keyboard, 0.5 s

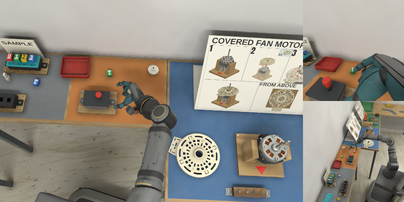R -80 851 357, -77 64 4, 6 0 100, 48, tips 13 -2 104, 13 81 106, 5 36 63. Base. Camera 959, 4 93 37, 100 -4 0

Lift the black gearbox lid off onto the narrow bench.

> a26 f34 w9 q1 j1
